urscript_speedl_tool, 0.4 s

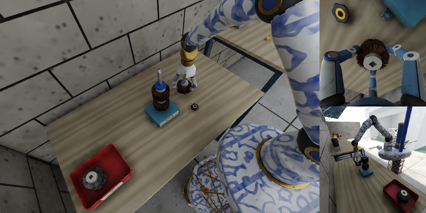R 104 596 533, 0 100 0, -71 0 70, 70, tips 0 -42 146, 37 22 147, -38 22 147. Base. Camera 669, -4 83 56, 100 5 0

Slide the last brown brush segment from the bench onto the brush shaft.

speedl(in_tool([0.021, 0.000, -0.189, 0.00, 0.00, -0.08]), a=5)
rq_move(156)
set_thumb([0.000, 0.000, 0.000])
set_index([0.000, 0.000, 0.000])
set_middle([0.000, 0.000, 0.000])
set_base([0.000, 0.000, 0.000])
